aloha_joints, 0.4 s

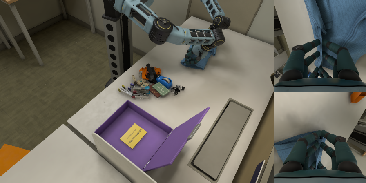R joints 71 19 -88 62 -84 100 37, 450 -116 794, -49 -1 -87, -86 -12 49, 0, tips 19 -2 131, 19 8 133, -19 6 132, -19 -8 132. L joints 72 7 -90 55 -80 92 51, 450 11 794, -45 -9 -89, 89 3 -45, 0, tips 19 9 130, 19 -7 129, -19 -7 130, -19 9 130. Torso joints 653. Base. Camera 611 -1036 1563, -31 56 -77, 88 48 0
[1.265, 0.114, -1.571, 0.961, -1.399, 1.608, 0.886, 0.00, 0.019, 0.009, 0.130, 0.019, -0.007, 0.129, -0.019, -0.007, 0.130, -0.019, 0.009, 0.130, 1.245, 0.334, -1.538, 1.085, -1.468, 1.743, 0.645, 0.00, 0.019, -0.002, 0.131, 0.019, 0.008, 0.133, -0.019, 0.006, 0.132, -0.019, -0.008, 0.132, 0.653, 0.000, 0.000, 0.000]

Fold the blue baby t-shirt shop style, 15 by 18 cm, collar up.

[1.254, 0.026, -1.578, 0.777, -1.396, 1.636, 0.780, 0.00, 0.019, -0.007, 0.121, 0.019, 0.017, 0.115, -0.019, 0.017, 0.115, -0.019, -0.016, 0.116, 1.235, 0.248, -1.547, 0.909, -1.469, 1.756, 0.565, 0.00, 0.019, 0.018, 0.118, 0.019, -0.024, 0.112, -0.019, -0.025, 0.111, -0.019, 0.024, 0.112, 0.653, 0.000, 0.000, 0.001]
